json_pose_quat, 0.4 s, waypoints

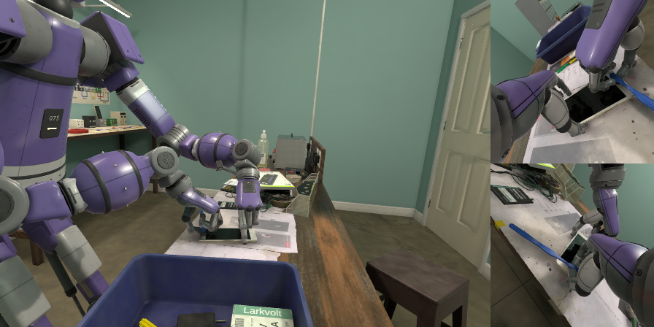R 404 58 7, 0 0 -100, 92 39 0, 1, tips 18 36 106, 18 59 106, 6 45 62, -10 43 56. L 503 89 14, 1 -1 -100, -26 96 -1, 47, tips 15 -4 124, 15 -89 125, 6 -45 63, -10 -43 55. Base. Camera 598 -549 329, -15 97 -20, 99 16 5
{"right": {"position": [0.404, 0.058, 0.007], "rotation": [0.000, -0.553, -0.833, 0.000], "gripper": 0.001, "thumb": [0.018, 0.036, 0.106], "index": [0.018, 0.059, 0.106], "middle": [0.006, 0.045, 0.062], "ring": [-0.010, 0.043, 0.056]}, "left": {"position": [0.503, 0.089, 0.014], "rotation": [0.002, -0.133, 0.991, -0.007], "gripper": 0.047, "thumb": [0.015, -0.004, 0.124], "index": [0.015, -0.089, 0.125], "middle": [0.006, -0.045, 0.063], "ring": [-0.010, -0.043, 0.055]}, "base": [0.000, 0.000, 0.000]}

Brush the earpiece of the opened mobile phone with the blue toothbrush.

{"right": {"position": [0.400, 0.070, 0.005], "rotation": [0.001, -0.553, -0.833, 0.002], "gripper": 0.000, "thumb": [0.018, 0.043, 0.103], "index": [0.019, 0.053, 0.103], "ring": [-0.010, 0.044, 0.056]}, "left": {"position": [0.504, 0.089, 0.014], "gripper": 0.032, "thumb": [0.016, -0.013, 0.124], "index": [0.015, -0.080, 0.125], "ring": [-0.010, -0.042, 0.056]}}
